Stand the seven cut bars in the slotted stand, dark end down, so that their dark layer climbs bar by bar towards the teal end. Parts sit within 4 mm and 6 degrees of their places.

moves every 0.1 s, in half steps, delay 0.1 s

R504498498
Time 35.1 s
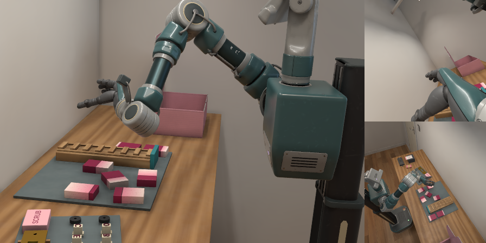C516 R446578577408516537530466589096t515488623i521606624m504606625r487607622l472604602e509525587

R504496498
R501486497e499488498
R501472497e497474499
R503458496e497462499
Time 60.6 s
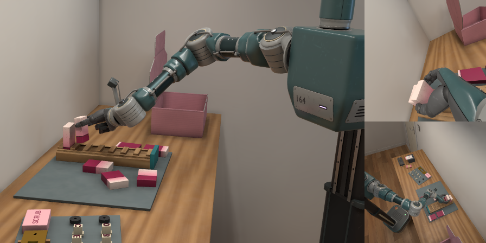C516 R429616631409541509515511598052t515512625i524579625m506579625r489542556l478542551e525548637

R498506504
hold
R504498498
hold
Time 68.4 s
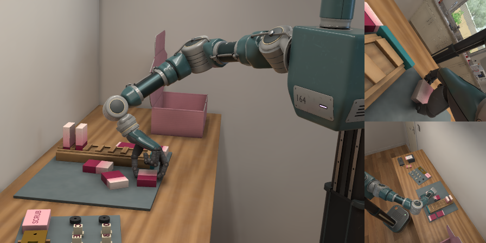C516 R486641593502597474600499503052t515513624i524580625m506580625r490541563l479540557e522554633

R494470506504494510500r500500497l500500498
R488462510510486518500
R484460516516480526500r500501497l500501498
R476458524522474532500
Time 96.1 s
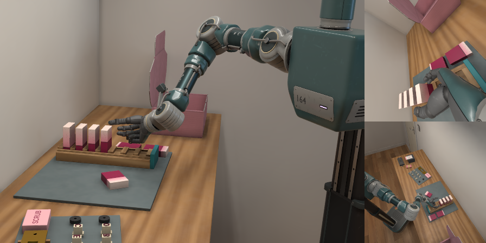C516 R458616627402515516522560577070t515504625i523589625m507589625r490540565l478540559e534539643

R512496468444528524500r500500501
R510496466444530522500t500497500i500503500m500503500l500499500
R510498464446530522500t500496500i500504500m500504500
R510500460446532524500
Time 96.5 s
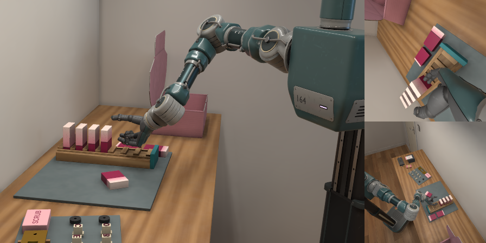C516 R460615621406509532522589541073t515503625i523591625m507591625r490540566l479539559e534538643

R508504460446534522500
R508504458446534520500
R506504456448534520500
R506506456448536520500
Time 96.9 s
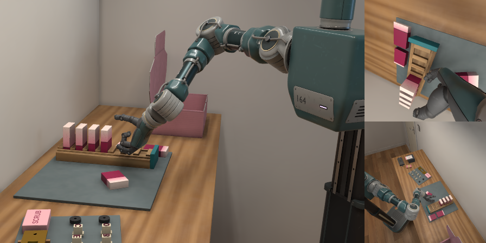C516 R462616613415511551512599498078t515500625i523593625m507593625r490540566l478539559e533540642

R506510456448538520500
R504508454450538520500
R504510454450538520500
R504510456450538520500
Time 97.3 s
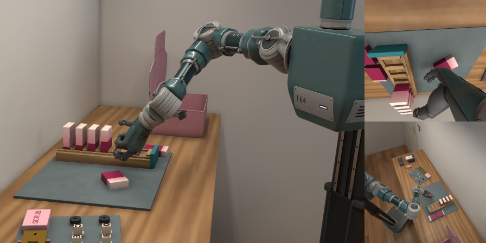C516 R463618604429523567492592461078t515500625i523593625m507593625r490540566l478539559e531543641

R504510456452540518500
R504510456452540518500
R502512456452540518500
R502512458452540520500
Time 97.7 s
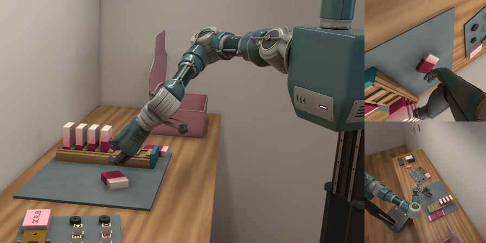C516 R464622595447540574465570437078t515500625i523593625m507593625r490540566l478539559e529547639

R502512462452540520500
R502512464452540518500
R502512466454540518500
R502512466454540518500
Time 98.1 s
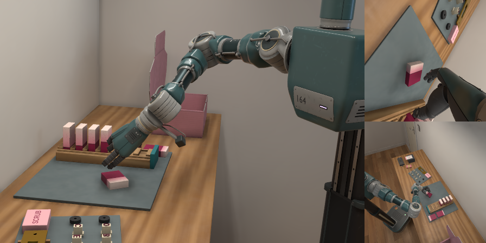C516 R465625587462560570438540432078t515500625i523593625m507593625r490540566l478539559e527550638

R502510470456538518500
R502508476460536516500
R502508478466530514500
R502508480474524512500
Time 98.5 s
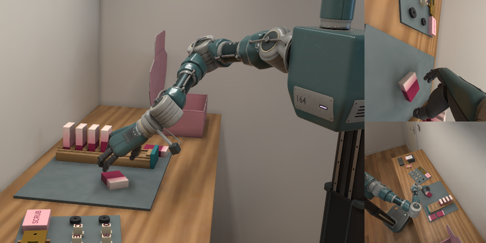C516 R465628580472576558418511445078t515500625i523593625m507593625r490540566l478539559e527554637

R502508482482518508500
R504508484488510506500
R504504490494504504500
hold
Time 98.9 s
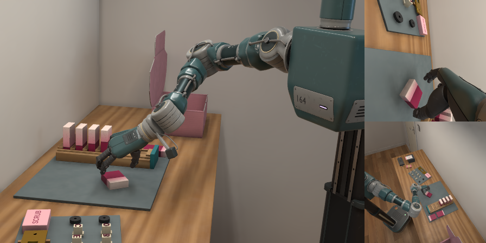C516 R465630577473582551412500453078t515500625i523593625m507593625r490540566l478539559e526557636

R502498498
hold
R500502500
R498512504e496496498
R496524508500502498500
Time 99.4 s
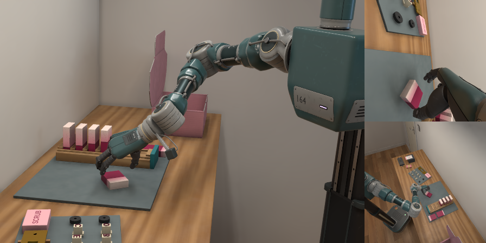C516 R465631577473582551411500454078t515500625i523593625m507593625r490540566l478539559e526558636

R496530508
R500534504
R502530502
R502524500t500502500i500497500m500497500
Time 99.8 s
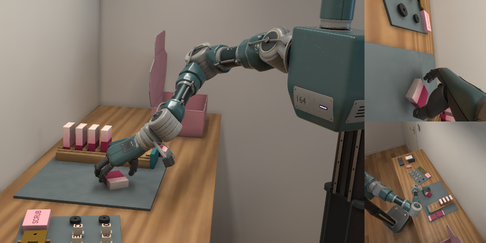C516 R464638578475582551411501454078t515500625i523593625m507593625r490540566l478539559e525560635

R502516500t500507500i500491500m500492500
R502510498t500511500i500488500m500488500
R502504500t499511500i500488500m500488500
Rt499510500i500495500m500494500
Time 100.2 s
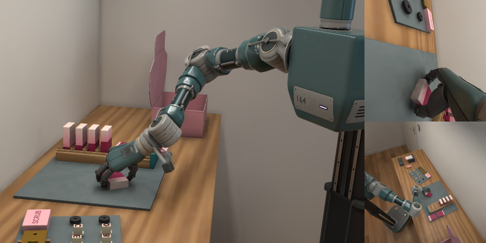C516 R464641578474582551411500454061t516508625i523585625m507584625r490540566l478539559e525562634

R504500500t500497500i501495500m500495500
Ri501495500m499500500
hold
hold
Rt500504500i500498500m500497500
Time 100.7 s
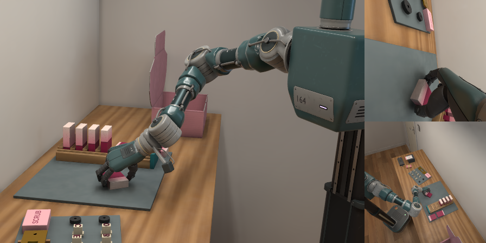C516 R463641578474582551411500454058t515507625i524580626m506581625r490540566l478539559e525562634

R504502500t500514499i500494499m500492498r500500498l501501498
Rt501523497i499490498m500488497r500500497
R504500500t501523497i499488498m500488497l501501497
R504492502500506502500t501523497i499487499m500486497r500500497
R504484504500516508500r500500497l500500498
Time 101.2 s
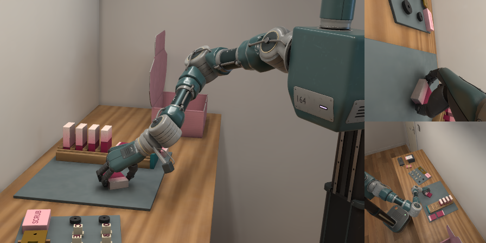C516 R464641578474582551411500455052t515512624i523579625m506578625r490540564l479540557e525562634

R500480504500524512500r500500497l500500498
R500482504500532516500t501524496r500500497l500500498
R500480506498540524500
R502480510496548530500t501523496r500501497l500501498
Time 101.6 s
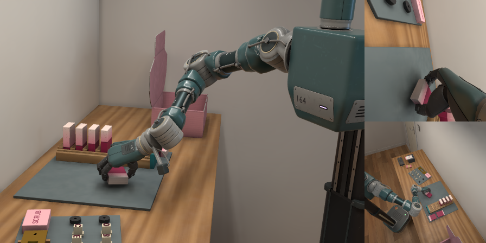C516 R464638580477580555404491473052t516511625i523578626m506577625r490540560l479540554e525565632

R502478514492552534500
R502476518490552538500
R502474524490550542500t500522497i500490498m500488497r500501498l500501498
R502474526488548544500m500489497
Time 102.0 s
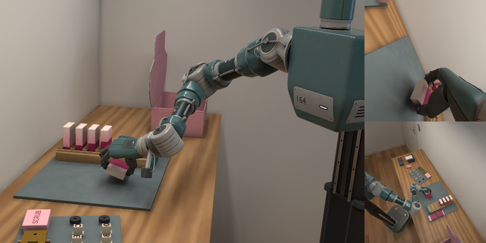C516 R464633584478578558407465511052t516511624i523577626m506577625r490541558l478541553e524574627

R502474528484546546500t500521497r500501499e500520486
R502472532482544546500r499502499
R500474532482536544500i499491499e512516498
R502476530480530540500e540540502
